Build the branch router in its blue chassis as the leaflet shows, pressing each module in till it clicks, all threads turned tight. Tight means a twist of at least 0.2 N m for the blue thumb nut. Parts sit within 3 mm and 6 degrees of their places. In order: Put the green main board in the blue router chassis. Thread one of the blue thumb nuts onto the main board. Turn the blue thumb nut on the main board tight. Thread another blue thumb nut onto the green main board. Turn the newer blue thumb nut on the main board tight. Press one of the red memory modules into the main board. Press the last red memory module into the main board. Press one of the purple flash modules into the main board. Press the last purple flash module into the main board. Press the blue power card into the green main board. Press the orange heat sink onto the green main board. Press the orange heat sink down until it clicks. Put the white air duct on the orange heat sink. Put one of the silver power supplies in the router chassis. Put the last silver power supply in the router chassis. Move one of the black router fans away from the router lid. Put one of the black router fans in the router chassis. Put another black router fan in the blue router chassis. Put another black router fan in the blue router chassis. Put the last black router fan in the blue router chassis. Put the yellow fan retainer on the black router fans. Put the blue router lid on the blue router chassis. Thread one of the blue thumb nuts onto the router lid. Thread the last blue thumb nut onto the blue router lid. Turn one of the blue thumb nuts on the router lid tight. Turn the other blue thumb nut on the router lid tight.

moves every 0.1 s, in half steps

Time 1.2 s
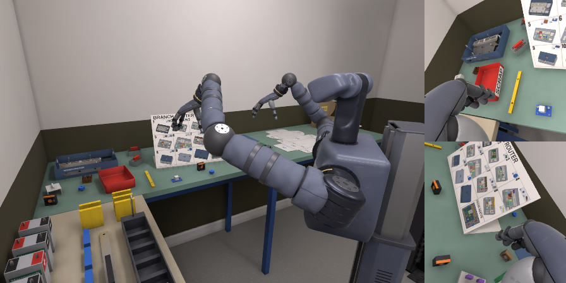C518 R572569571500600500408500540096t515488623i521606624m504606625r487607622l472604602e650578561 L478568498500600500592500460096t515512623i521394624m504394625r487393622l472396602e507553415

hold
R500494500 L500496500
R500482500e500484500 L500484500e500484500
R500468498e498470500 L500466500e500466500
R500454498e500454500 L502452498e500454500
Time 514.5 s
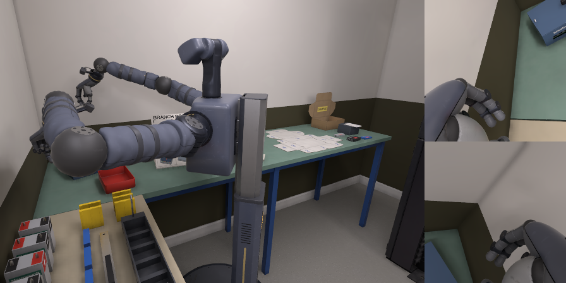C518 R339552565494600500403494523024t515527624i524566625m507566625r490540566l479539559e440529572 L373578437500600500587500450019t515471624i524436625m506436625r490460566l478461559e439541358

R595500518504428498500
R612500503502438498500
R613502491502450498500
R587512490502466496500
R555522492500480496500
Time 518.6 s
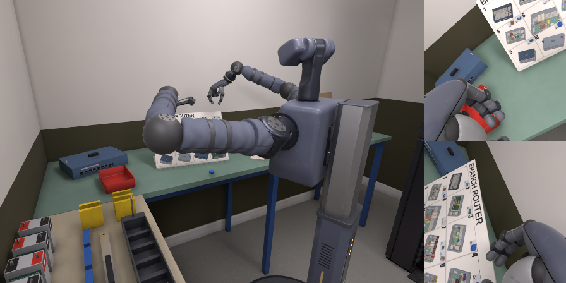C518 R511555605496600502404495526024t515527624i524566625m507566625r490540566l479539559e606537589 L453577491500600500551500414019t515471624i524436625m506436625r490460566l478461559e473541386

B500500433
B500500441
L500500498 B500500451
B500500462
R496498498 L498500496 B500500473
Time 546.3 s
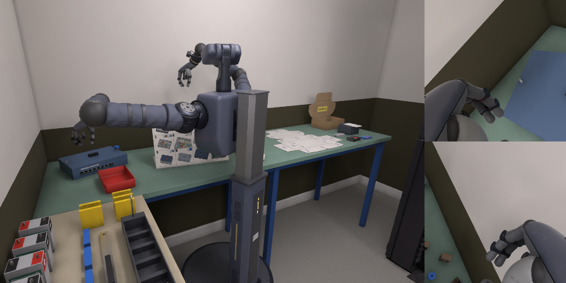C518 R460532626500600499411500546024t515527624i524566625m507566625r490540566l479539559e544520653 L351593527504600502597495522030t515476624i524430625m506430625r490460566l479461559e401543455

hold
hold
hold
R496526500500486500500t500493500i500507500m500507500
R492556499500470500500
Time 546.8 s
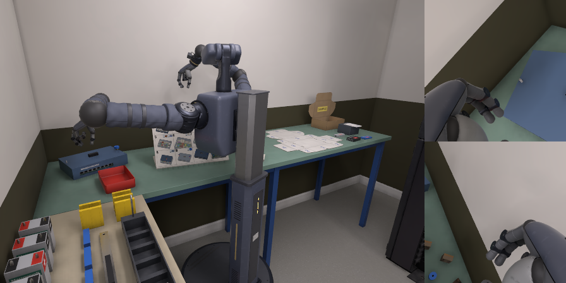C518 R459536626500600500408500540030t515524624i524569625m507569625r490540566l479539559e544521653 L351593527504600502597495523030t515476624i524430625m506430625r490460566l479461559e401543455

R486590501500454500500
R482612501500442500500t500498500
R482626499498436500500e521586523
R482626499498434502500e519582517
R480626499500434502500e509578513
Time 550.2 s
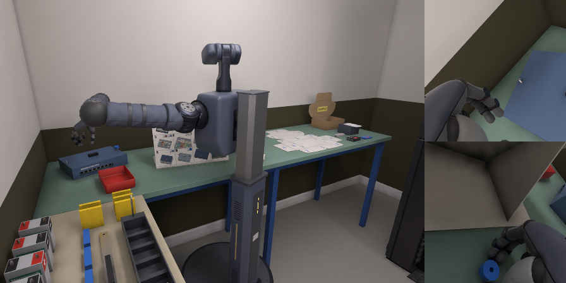C518 R445632625500600500461500408036t515521624i524572625m507572625r490540566l479539559e529578655 L351593527504600502597495523030t515476624i524430625m506430625r490460566l479461559e401543455

Ri500495500m500495500
Rt500505500i500495500m500495500
Rt500504500i500495500m500495500
Rt500504500i500495500m500495500
Rt500499500i500499500m500494500
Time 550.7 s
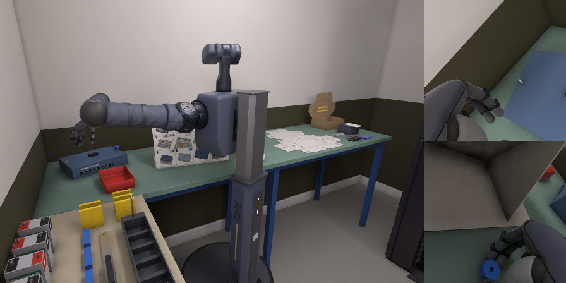C518 R445632625500600500461500408022t515528625i524565626m507564626r490540566l479539559e529578655 L351593527504600502597495523030t515476624i524430625m506430625r490460566l479461559e401543455

Rt500503499i500498499m500498499
Rt501509498i499496499m499497498r500500499l500500499
Rt501513497i499495499r500500497l501500497
R502496500t501510498i499496499
R502480500t501510497i499495498m500496498r500500497
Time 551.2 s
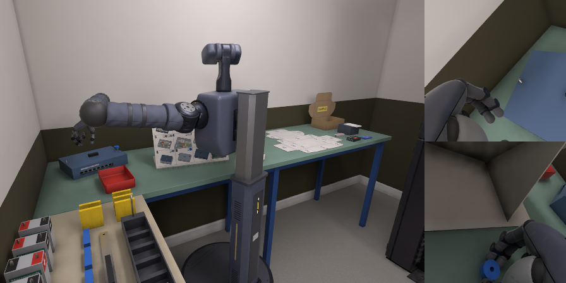C518 R445632625500600500461500408020t515529624i524565626m506564625r490540563l479539557e530578655 L351593527504600502597495523030t515476624i524430625m506430625r490460566l479461559e401543455

R500458500i499494498r500500497l501500498
R498432500l501500498
R500414500r500500497l500500498e497458510
R500412500t501510498r500500497l500500498
R502424500500500498500m500495499l500500498
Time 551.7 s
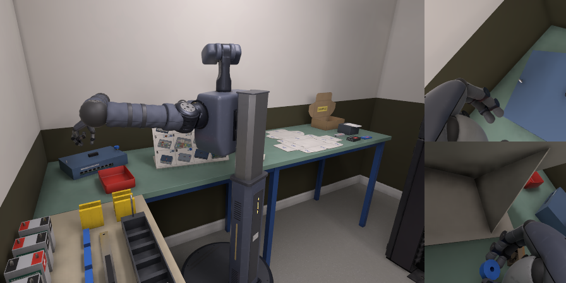C518 R445614625500600500461500408020t515529624i523564625m506563625r490540560l479539554e530570657 L351593527504600502597495523030t515476624i524430625m506430625r490460566l479461559e401543455

R500444500t501511498r500501497l500501498
R500462500t501511497
R500480500
hold
Rt501511497i499493499m500495498r499501499l500501499
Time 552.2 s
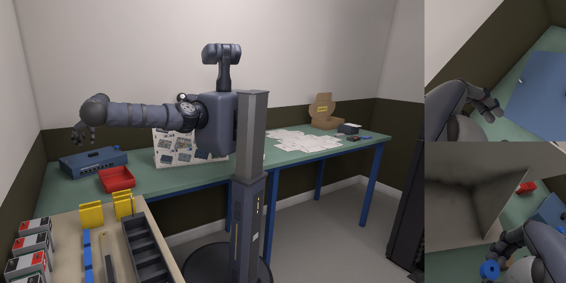C518 R445605625500600500461500408020t515529624i523565625m506563625r491541557l479540552e529566657 L351593527504600502597495523030t515476624i524430625m506430625r490460566l479461559e401543455

hold
R504498500500502500500 L500498500
R516480507500514500500r500502499l500501500 L500486500
R531454514500532500500 L502472500
R551426523500550500500e583460515 L502468500
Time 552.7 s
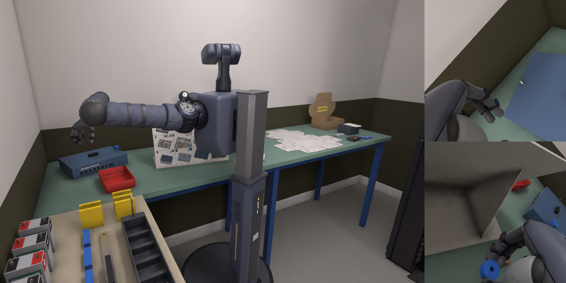C518 R448601627501600500450500413019t515529624i524564626m506563625r490543556l478542551e534564658 L351590527505600502597495523030t515476624i524430625m506430625r490460566l479461559e401542455

R566406528500562500500e605448513 L502472500
R574398531500570500500t501512497i499493498e612446505 L502484500
R574398531500572500500t501513496i499492497m500494497e607454495
R570396531500572500500e593454488
R570398531498570500500e579458483
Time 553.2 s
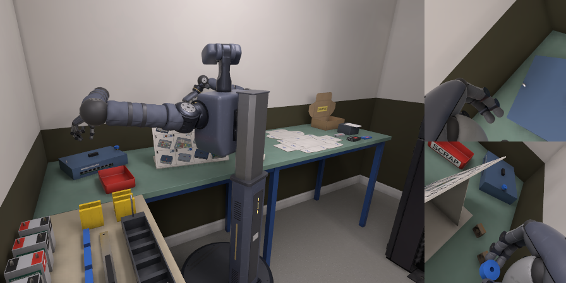C518 R467574635500600500409500459019t514529624i524564625m506563625r490543556l478542551e562551659 L351587527504600502597495523030t515476624i524430625m506430625r490460566l479461559e401541455

R566404528498566500500t502514496i499493498e563464482
R558416526500558498500e547470485
R543436519500544498500e531474488
R527458512500530500500e516486493
R514480507e506494496
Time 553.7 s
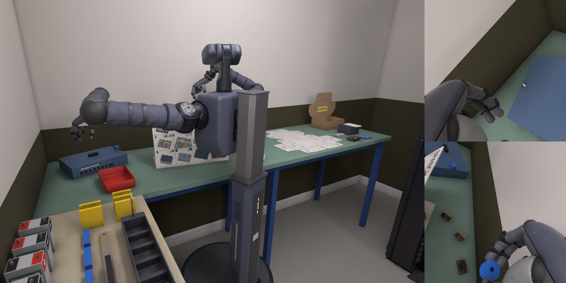C518 R481555641499600500400499505019t514529624i524564625m507563625r490543556l478542551e574544655 L351587527504600502597495523030t515476624i524430625m506430625r490460566l479461559e401542455

R504494502500504498500 L500500500
hold
hold
B500500499
B500500491
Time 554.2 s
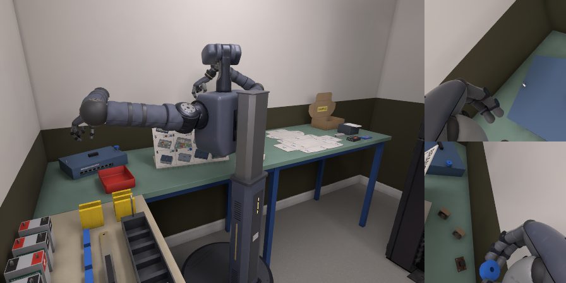C518 R481554642500600500400500507019t514529624i524564625m507563625r490543556l478542551e574543655 L351587527504600502597495522030t515476624i524430625m506430625r490460566l479461559e401542455

B500500475
R502500502 B500500457
R506500504 L504498506 B500500443
B500500435
L502498504 B500500433
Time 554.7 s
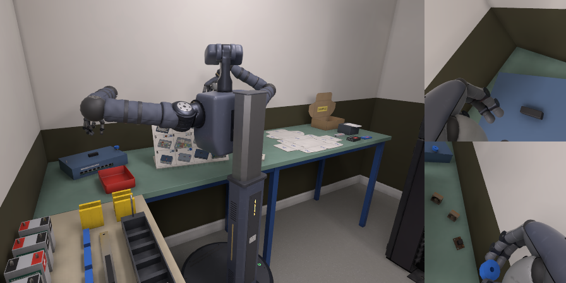C518 R501554647500600500403500523019t514529624i524564625m507563625r490543556l478542551e595543645 L354587555505600502600495506030t515476624i524430625m506430625r490460566l479461559e391542476

B500500436
B500500445
B500500457
L498500496 B500500474
B498500490
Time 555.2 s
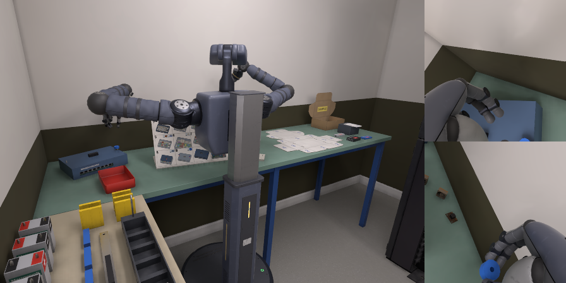C518 R524554649500600500409500541019t514529624i524564625m507563625r490543556l478542551e616543630 L362587586505600500599495488030t515476624i524430625m506430625r490460566l479461559e385542501

R494500498 L496500494 B489500500
B474500502
B459500501
B449500500
Rt503514497m499495499 B445500500
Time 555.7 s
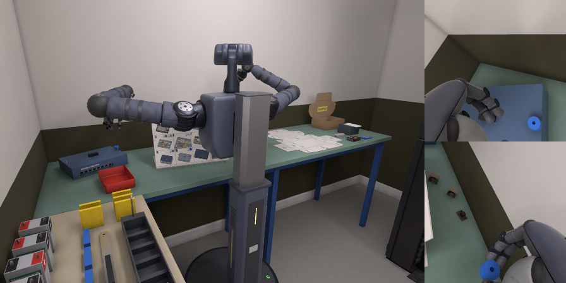C518 R531554635500600500409501541019t514529624i524564625m507563625r490543556l478542551e623543616 L369587572505600500599495488030t515476624i524430625m506430625r490460566l479461559e392542487

B448500500
B457500500
L495506508 B470500500
B486500500
B498500502
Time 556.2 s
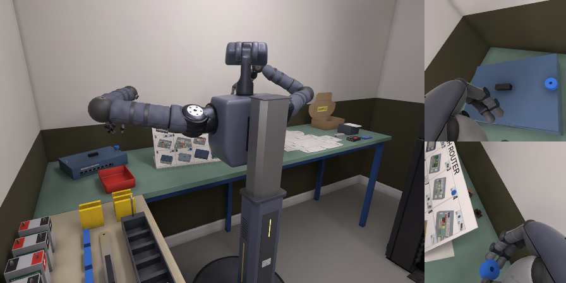C518 R540553616500600501409500541019t515530624i524564625m506563625r490543556l478542551e632543599 L379586553505600501599495488030t515476624i524430625m506430625r490460566l479461559e401542469

B502500508
B501500515
B500500522
L501496490 B500500529
L500498494 B499500535
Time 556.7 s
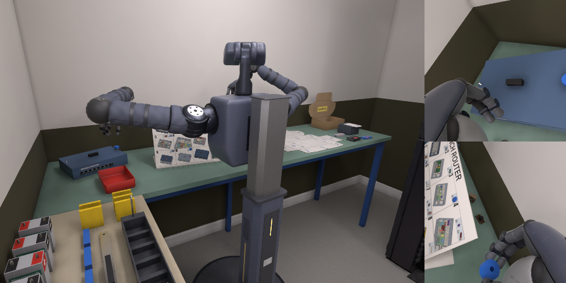C518 R532554617500600500406500535019t515530624i524564625m506563625r490543556l478542551e625543605 L375587544505600501600495494030t515476624i524430625m506430625r490460566l479461559e403542461

R498500502t502513496i498491497 B500500540
B500500545
B500500551
L500500496 B500500557
B500500562
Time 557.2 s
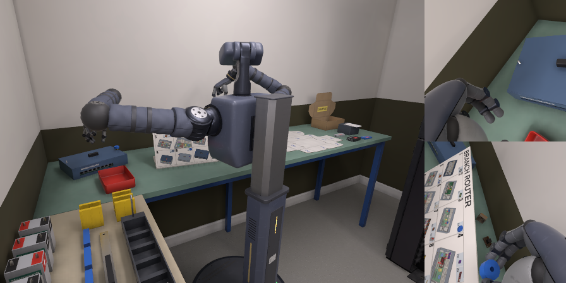C518 R510554614500600500402500518019t515529624i524564625m506562625r490543556l478542551e604543618 L369587514505600502599495512030t515476624i524430625m506430625r490460566l479461559e411542437

R498500498 B500500566
R498500500 B500500569
B500500573
B500500577
B500500580
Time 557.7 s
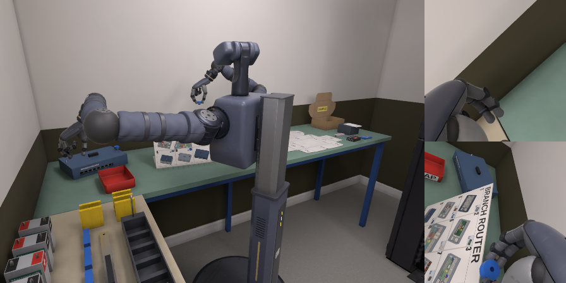C518 R479554602500600500400500491019t515529624i524564625m506562625r490543556l478542551e569543631 L369587468504600503593495537030t515476624i524430625m506430625r490460566l479461559e430542405

L500500496 B500500582
B500500583
B500500585
Rt501513496m501496498 B500500586
B500500586
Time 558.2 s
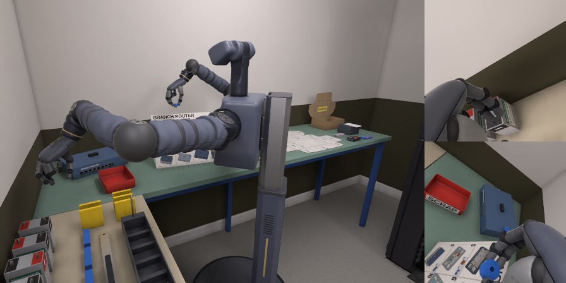C518 R448554578500600500408500461019t515529624i524564625m506562625r490543556l478542551e525543633 L385587416503600504576495564030t515476624i524430625m506430625r490460566l479461559e463542375

R500500498 B500500586
B500500586
B500500585
B500500582
B500500580
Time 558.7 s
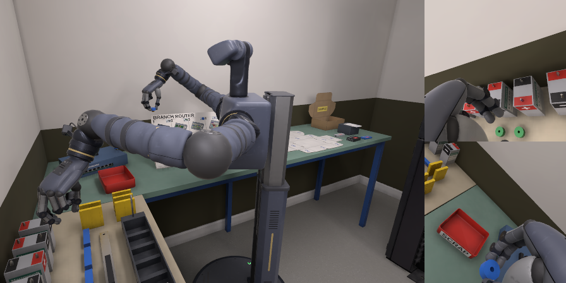C518 R426554545500600500425500434019t514529624i524564625m507563625r490543556l478542551e482543621 L417587372501600505553495585030t515476624i524430625m506430625r490460566l479461559e504542357

B500500578
B500500575
B500500571
L500498502 B500500567
B500500563
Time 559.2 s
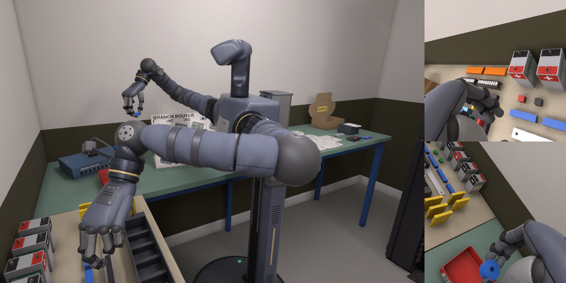C518 R416554512500600500446500416019t514529624i524564625m507563625r490543556l478542551e449543600 L455587343500600505527495596030t515476624i524430625m506430625r490460566l479461559e542542353

B500500558
R500498502 B500500552
L498500500 B500500547
R500500502 B500500542
B500500536
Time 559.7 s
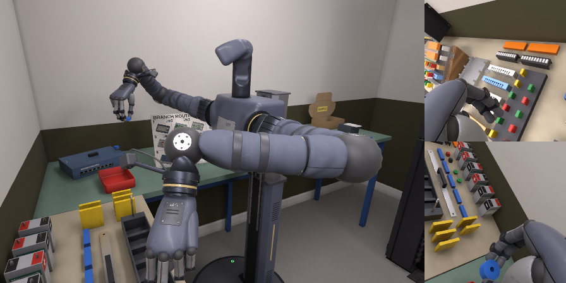C518 R415554488500600500463500407019t514529624i524564625m507563625r490543556l478542551e430543581 L485587330499600505509495600030t515476624i524430625m506430625r490460566l479461559e568542356

R500500502 B500500530
B500500523
R500500504 L498500502 B500500517
R500500504 B500500510
L498498502 B500500505
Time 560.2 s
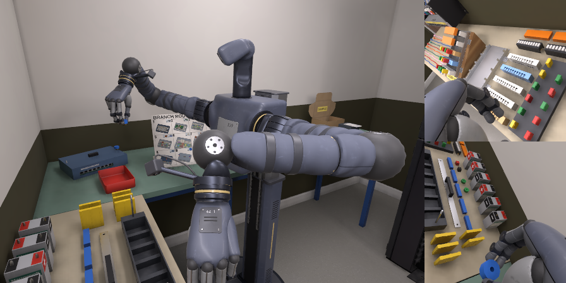C518 R416554479500600500470500405019t514529624i524564625m507563625r490543556l478542551e424543573 L498587326499600505501495600030t515476624i524430625m506430625r490460566l479461559e579542358

hold
hold
L500500500
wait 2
R481490513500508500500
R456480527500518500500
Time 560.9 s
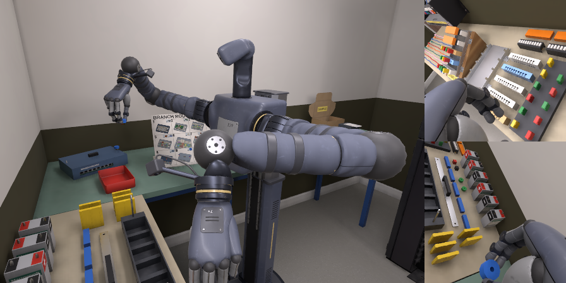C518 R413552480500600500466500406019t514529624i524564625m507563625r490543556l478542551e424543573 L498587326499600505500495600030t515476624i524430625m506430625r490460566l479461559e579542358

R425482545500530500500
R402492560500538500500
R391500567500542500500
R389502567500544500500
R389500567500544502500
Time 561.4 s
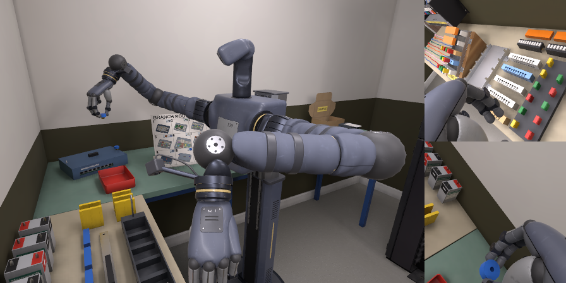C518 R386551496501600500435500424019t514529624i524564625m507563625r490543556l478542551e427545577 L498587326499600505500495600030t515476624i524430625m506430625r490460566l479461559e579542358

R389500567500544502500e504496504
R389500567500546502500
R387498569500546502500
R387500567502544500500
R387500567502544500500
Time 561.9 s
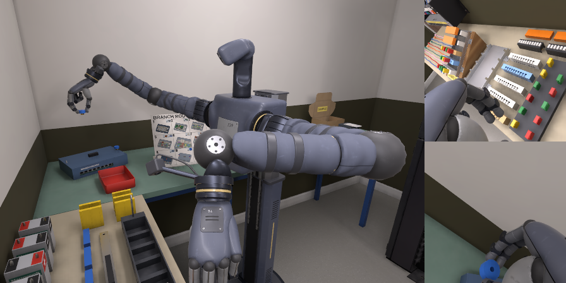C518 R356551514501600500410501456019t514529624i524564625m507563625r490543556l478542551e425544575 L498587326499600505500495600030t515476624i524430625m506430625r490460566l479461559e579542358

R388500565500546502500
R388500565500546502500e479480457
R390504565502544502500e474474444
R394508563502542502500e474474434
R408528554502536502500
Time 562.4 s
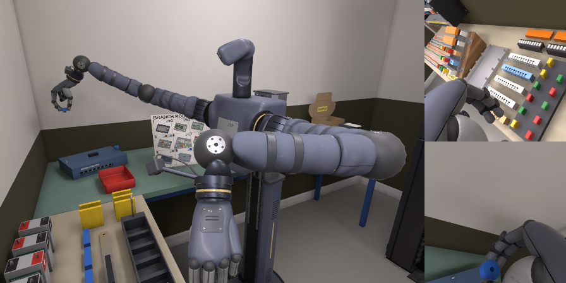C518 R327553531501600499400501495019t514529624i524564625m507563625r490543556l478542551e419539562 L498587326499600505500495600030t515476624i524430625m506430625r490460566l479461559e579542358

R427550541502530502500
R456570523502518502500
R484584507
R498590502
R500590500t503513496
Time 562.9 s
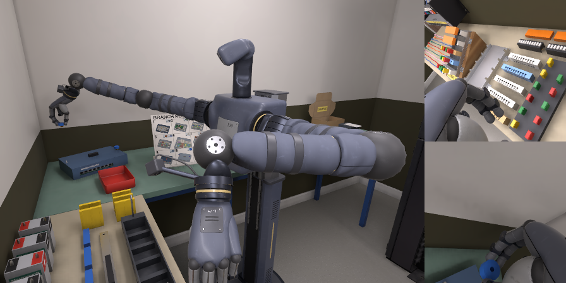C518 R320573536501600500400501506019t514529624i524564625m507563625r490543556l478542551e417545559 L498587326499600505500495600030t515476624i524430625m506430625r490460566l479461559e579542358

R500588498
R500588498
R500588498e511528519
R500590500
R500588500
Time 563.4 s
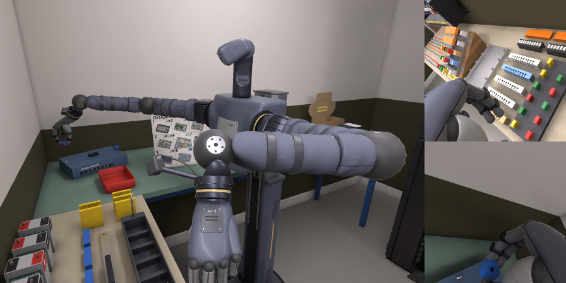C518 R319597536501600500400501505019t515529624i524564625m507563625r490543556l478542551e418554564 L498587326499600505500495600030t515476624i524430625m506430625r490460566l479461559e579542358

R500584502
R500568500
R502548500
R502524500
hold
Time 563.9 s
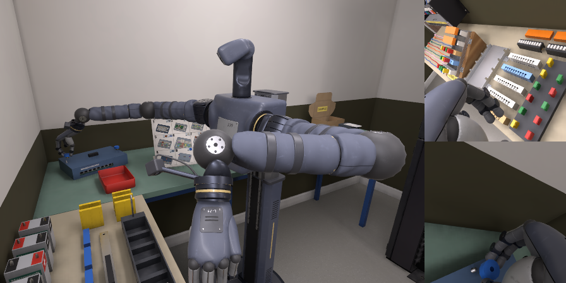C518 R320611536500600500400500505019t515529624i524564625m507563625r490543556l478542551e419560564 L498587326499600505500495600030t515476624i524430625m506430625r490460566l479461559e579542358

R500500500
hold
hold
hold
R500498500
R500498498
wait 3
R499502490498498502500
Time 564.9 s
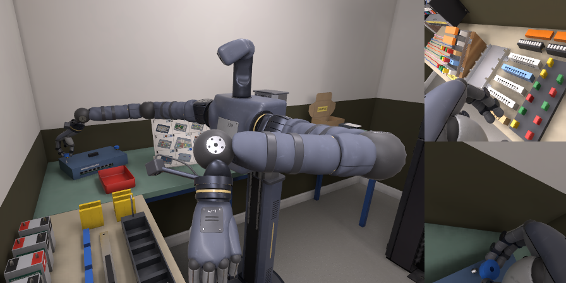C518 R319611535500600500400500505019t515529624i524564625m507563625r490543556l478542551e419560564 L498587326499600505500495600030t515476624i524430625m506430625r490460566l479461559e579542358

R499506480t501513497
R499506484498498500500
R500502494
hold
hold
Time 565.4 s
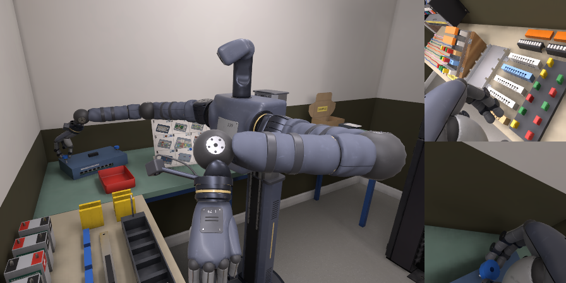C518 R319612532500600498400500504019t514529624i524564625m507563625r490543556l478542551e418561563 L498587326499600505500495600030t515476624i524430625m506430625r490460566l479461559e579542358

hold
hold
R498502500
R498508502498502500500
R500512500
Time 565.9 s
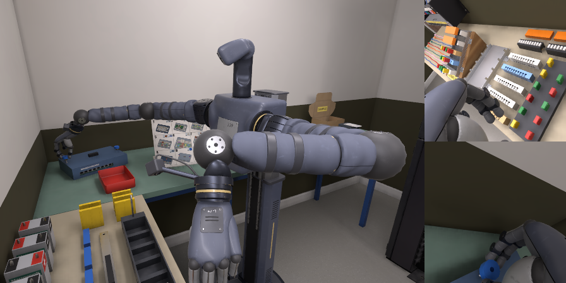C518 R319613533500600497400500505019t514529624i524564625m507563625r490543556l478542551e418561563 L498587326499600505500495600030t515476624i524430625m506430625r490460566l479461559e579542358

R500516500
R500516500
R500516500
R500516500
hold
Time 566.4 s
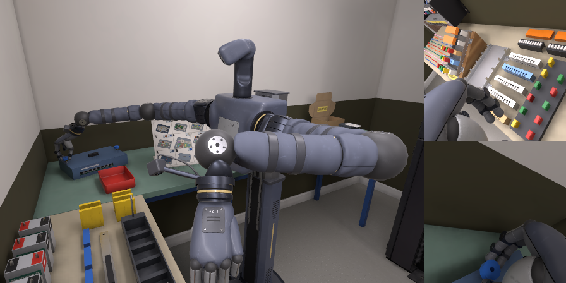C518 R319614532499600497400499505019t514529624i524564625m507562624r490543556l478542551e418562563 L498587326499600505500495600030t515476624i524430625m506430625r490460566l479461559e579542358

hold
R500506502
R500496502
R500490502
R500484500
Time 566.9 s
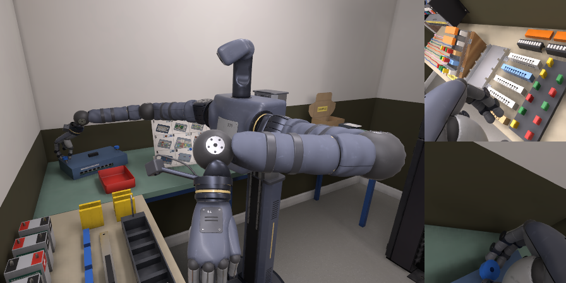C518 R319613533500600497400500505019t514529624i524564625m507563625r490543556l478542551e418562563 L498587326499600505500495600030t515476624i524430625m506430625r490460566l479461559e579542358

hold
hold
R500498500
hold
hold
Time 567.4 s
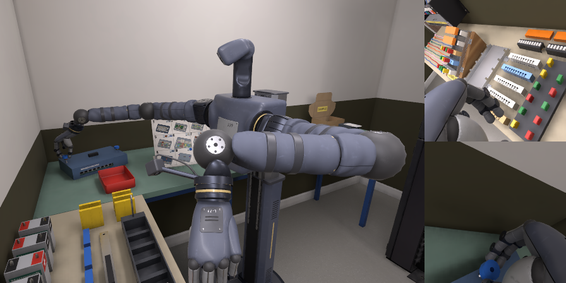C518 R319612533500600497400500505019t514529624i524564625m507563625r490543556l478542551e418561563 L498587326499600505500495600030t515476624i524430625m506430625r490460566l479461559e579542358

R498498502496498500500
R498498504492498497500
R498500502492500497500
hold
R500500500
hold
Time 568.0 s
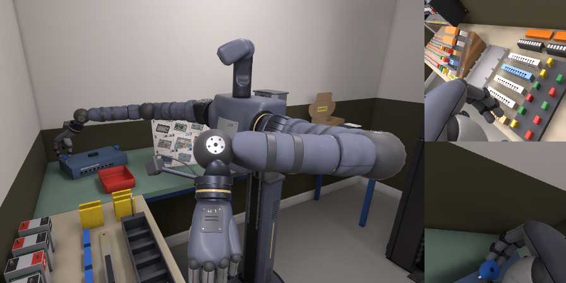C518 R319612533501600493400502504019t514529624i524564625m507563625r490543556l478542551e418561563 L498587326499600505500495600030t515476624i524430625m506430625r490460566l479461559e579542358

hold
hold
R500504500
R502508500t502514496
R502514500
R500516500e502500500
